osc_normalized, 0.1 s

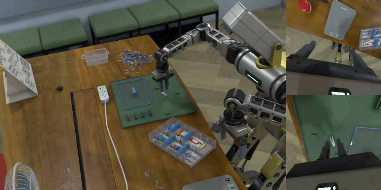R 338 -479 62, 0 0 -100, 99 14 0, 23. L 397 282 280, 0 0 -100, 0 -100 0, 110. Base. Camera 979 1120 1238, -25 -78 -57, -92 37 -10

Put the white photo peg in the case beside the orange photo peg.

[-0.001, -0.015, -0.001, -0.002, -0.001, 0.009, 0.58, 0.000, 0.000, 0.000, 0.000, 0.000, 0.000, -1.00, 0.000, 0.000, 0.000]
